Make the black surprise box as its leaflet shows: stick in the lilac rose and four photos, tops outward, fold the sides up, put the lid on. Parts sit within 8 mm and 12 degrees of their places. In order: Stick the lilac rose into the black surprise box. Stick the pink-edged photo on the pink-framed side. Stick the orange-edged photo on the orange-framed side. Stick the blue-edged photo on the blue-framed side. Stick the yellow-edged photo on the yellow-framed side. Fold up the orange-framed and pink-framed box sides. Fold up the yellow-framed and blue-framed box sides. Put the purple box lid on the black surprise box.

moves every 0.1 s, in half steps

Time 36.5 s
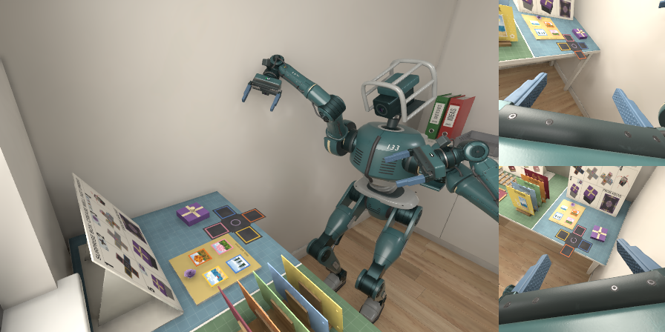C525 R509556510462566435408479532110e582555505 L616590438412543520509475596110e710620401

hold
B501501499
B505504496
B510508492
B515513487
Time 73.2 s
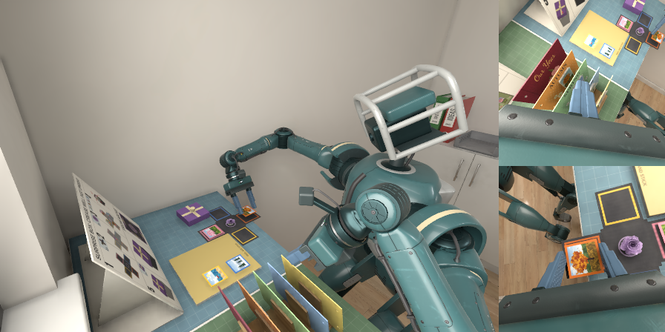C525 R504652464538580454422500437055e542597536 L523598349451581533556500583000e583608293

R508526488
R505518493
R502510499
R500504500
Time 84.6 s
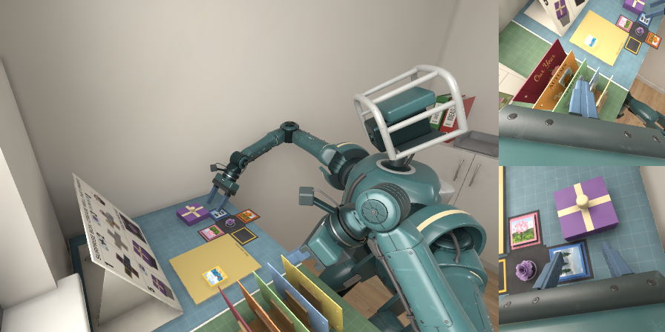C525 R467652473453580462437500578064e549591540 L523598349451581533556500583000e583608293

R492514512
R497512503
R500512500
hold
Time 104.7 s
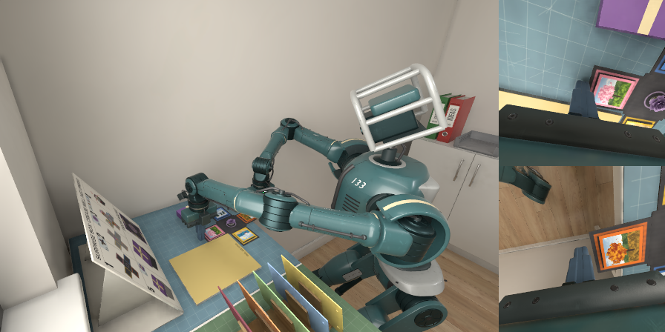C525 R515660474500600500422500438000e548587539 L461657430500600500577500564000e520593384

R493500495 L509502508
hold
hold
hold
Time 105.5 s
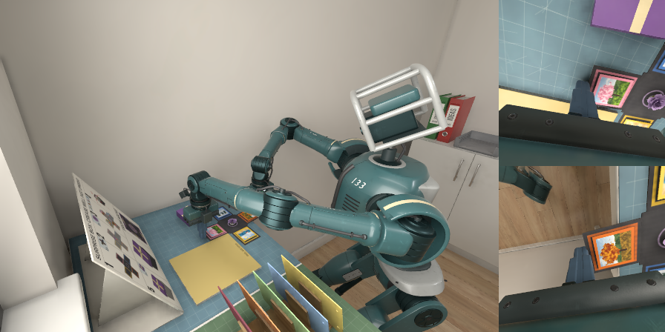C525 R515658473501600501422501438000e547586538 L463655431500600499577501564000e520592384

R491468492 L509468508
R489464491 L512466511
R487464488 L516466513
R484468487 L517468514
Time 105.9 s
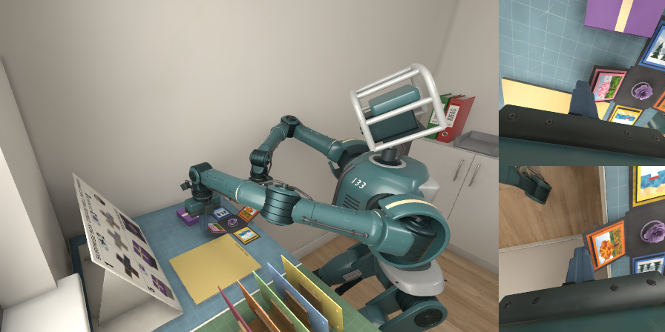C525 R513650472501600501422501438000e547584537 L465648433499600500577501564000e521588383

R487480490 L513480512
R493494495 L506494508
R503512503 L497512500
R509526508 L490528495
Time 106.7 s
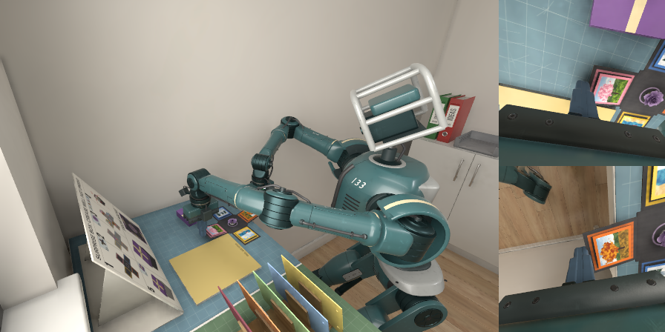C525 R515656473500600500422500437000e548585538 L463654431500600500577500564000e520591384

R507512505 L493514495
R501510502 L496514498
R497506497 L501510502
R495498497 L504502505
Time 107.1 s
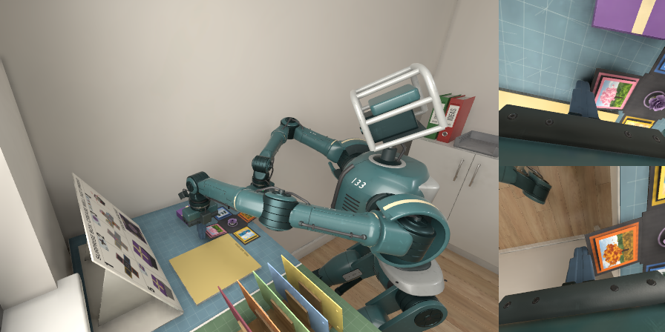C525 R515658473500600500422500438000e548586539 L462656431500600500577500564000e520592384

R494484492495500494500 L506486508505500506500e500476482
R494470490488500489500 L508470512512500511500
R493464485479500484500 L509462513521500516500
R490464482473500481500 L511464519527500519500
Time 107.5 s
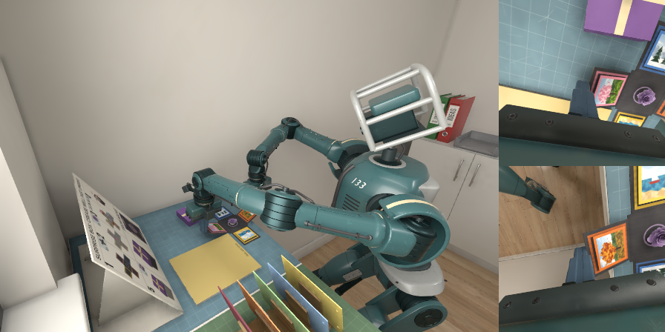C525 R514652471509599490422501438000e548586539 L464650434491599511577501564000e520586376

R487466479471500478500 L514466522529500522500
R485468476469500476500 L515470524531500524500
R482474479469500476500 L518476521531500524500
R479480481469498476500 L523482520529500522500
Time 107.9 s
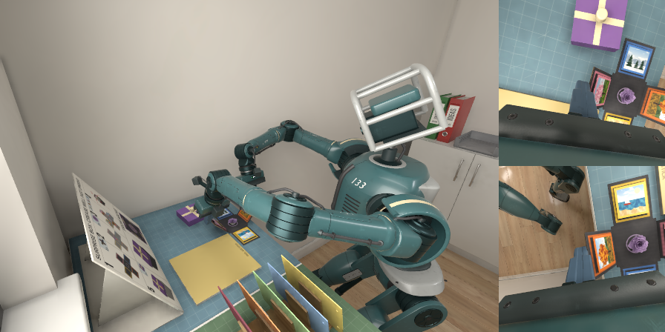C525 R511646467524593472422501438000e548590539 L466644437475592529577501564000e523580361

R476486481469500476500 L527486519529500522500
R475486480469500476500 L528486521529500522500
R472486479473500478500 L528486521527502519500
R471490478476500481500 L529488522523502517500
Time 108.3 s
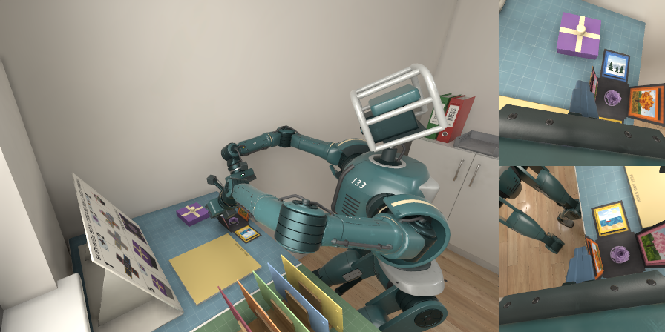C525 R506642463538580453422501437000e544596535 L472640442461579547577500564000e526578351

R476496481485500489500 L524494519513500510500
R483500486 L517496514
R489504493 L509498508
R496504498 L503500503
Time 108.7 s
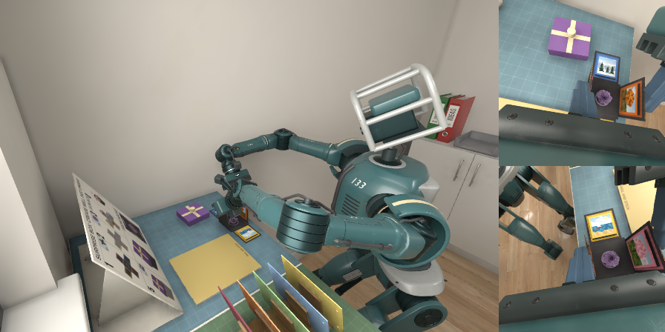C525 R502641460542574448422500437000e540597531 L476639445457574551577500564000e527577350

hold
hold
R493504501502502499500 L501502502
R485506497e491496487 L501500504
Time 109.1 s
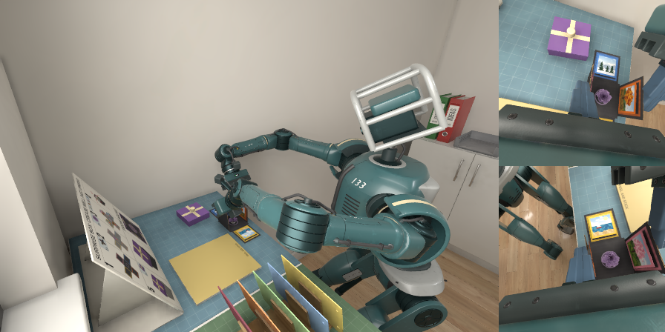C525 R501641460542575448422500437000e540597531 L476639445457575551577500564000e527577350

R475508490500502500500e486494478 L502500509500502500500
R470512481e481502469 L503500510e499494508
R471518478 L505502509e499494511
R475522477 L502500509
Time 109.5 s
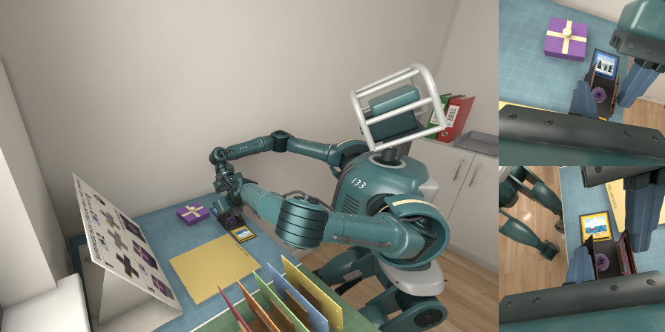C525 R495643456542574448421500438000e536598525 L477639447458574552578500563000e526576351

R482520479
R487518482 L501500502
R491514487
R492512491
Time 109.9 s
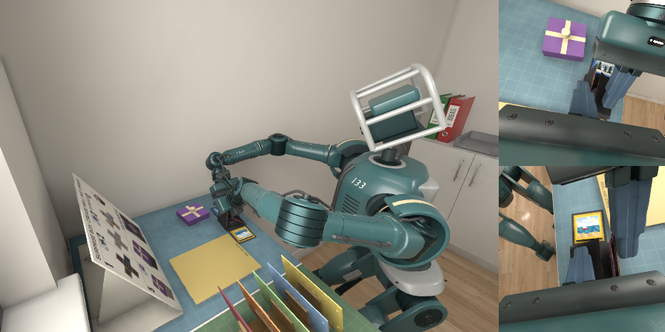C525 R492646453542575448421500438000e534600520 L477639447458574552578500563000e526576352

hold
R499502498
hold
hold
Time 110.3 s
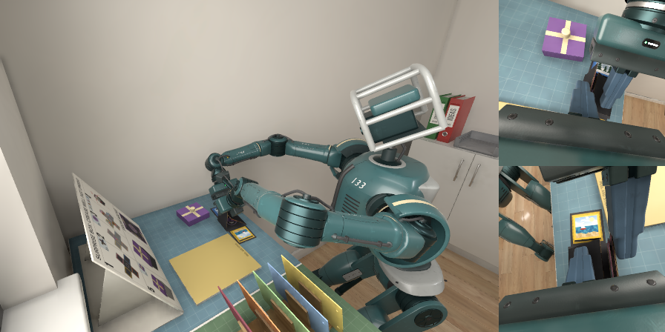C525 R492647452541575448421500438000e533600519 L477639447458575552578500563000e526576352

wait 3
L499500498
L493500495
L488500492
L484500487
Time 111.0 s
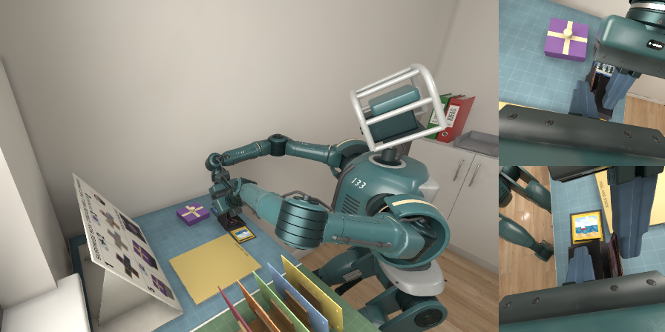C525 R492647452541575448421500438000e534600519 L476639446458575552578500563000e526576351

R501498502 L483500486
R508490509 L483500486
R515480521 L485500489
R525480529 L492498494
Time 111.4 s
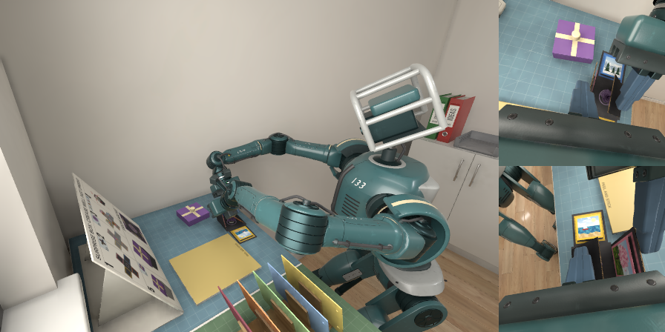C525 R494645455541575448421500438000e535599522 L472640443458575552578500563000e526578350

R530488529
R533496527 L500500500
R532506522
R526520512
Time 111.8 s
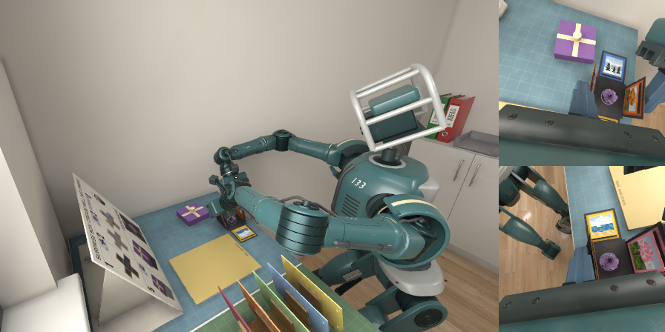C525 R500643460541575448421500438000e540598531 L472639443458575552578500563000e526578349

R520534504 L501500502
R513538497 L509500508
R507538496 L520500517
R504528499 L529500522
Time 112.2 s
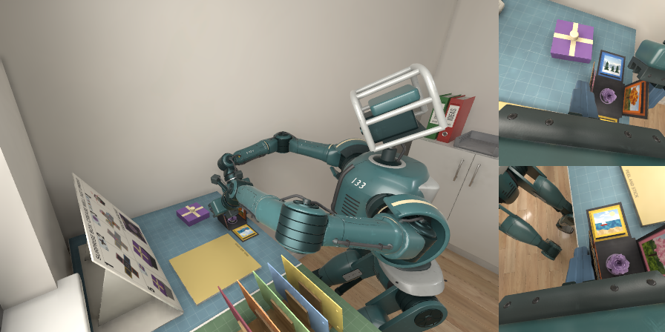C525 R503650460541575448421500438000e541602533 L473639444458575552578500563000e526577350

R504520502 L533502527
R507516505 L533504527
R510516505e503498503 L532506525500502500500e500488518
R511514504 L528506523
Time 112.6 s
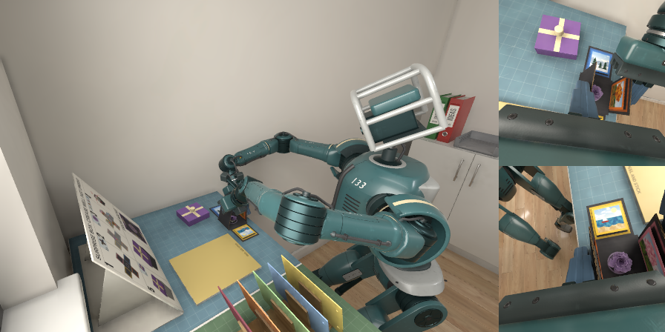C525 R504652461540575448421499438000e542602534 L481640450458574552578500563000e526575354

R510512502 L527508522
L514506514
hold
hold
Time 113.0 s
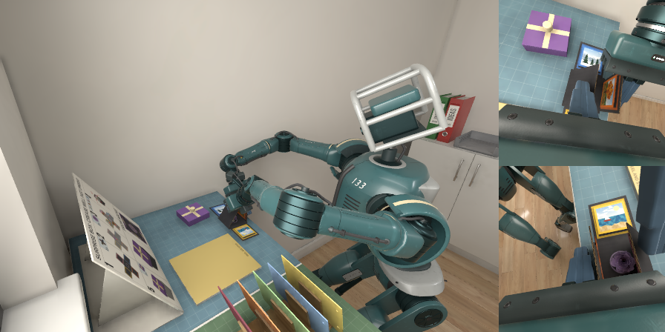C525 R505652462540575448421499438000e542601534 L484641453458574552578500563000e526575356

hold
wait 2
L497500500
hold
hold
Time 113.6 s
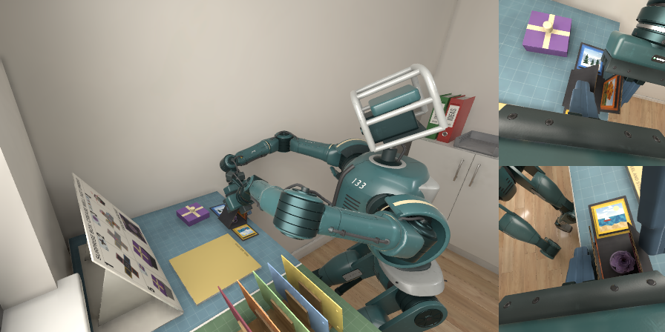C525 R505652461540575448421499439000e542601534 L484641453458574552578500563000e526575356

hold
L490506513500504500500
L485512529500508500500
L493516529
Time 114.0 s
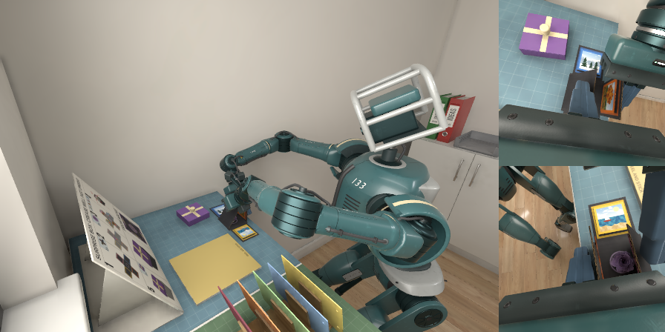C525 R505652461540575448421499439000e542601534 L483641455459574553579500561000e525576359

L507516520
L510512515
L510512512
L508510509
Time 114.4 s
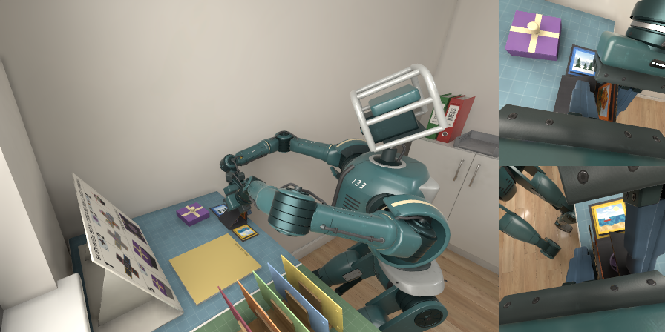C525 R505652462540575448421499438000e542601534 L484645460460574554580500560000e524578362

L504506505
hold
hold
hold
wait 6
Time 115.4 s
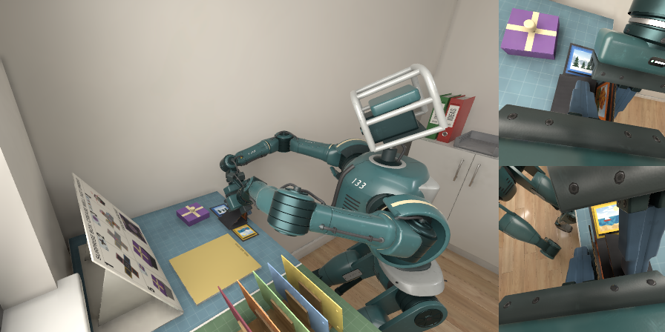C525 R505652461540575448421499438000e542601534 L485645460460574554580500560000e523578362

R503510500 L499500498
R491504505499504496500 L490490488
R481496508499508496500 L479480478
R485478510 L471474472
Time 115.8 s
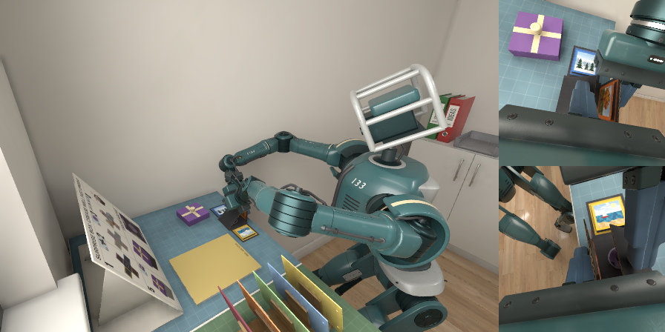C525 R503652463539575447419500441000e542601534 L483643458460574554580500560000e524577360

R496464511 L469476473e507490478
R504460517 L464484470e504498480
R512462524 L458492470e502508480
R522466526 L453498466e499518480
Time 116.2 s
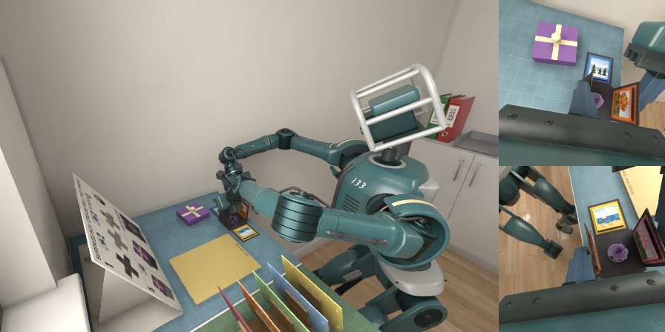C525 R503645466539575446419500441000e544598537 L475640452460574553580500560000e525577356

R529474525 L452498465e499520480
R531486524 L453500466e499520483
R527496519 L458502470e498520486
R516502513 L474502482e499512493
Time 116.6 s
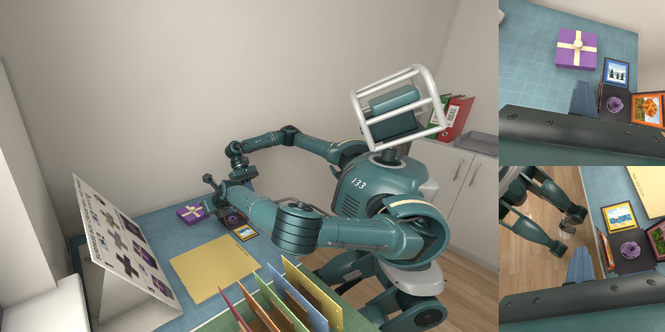C525 R509641471539575446419500441000e550597543 L466640445460575553580500560000e525581352

L492500494e500502497
R501500502 Le500498500
hold
R500500500502500499500
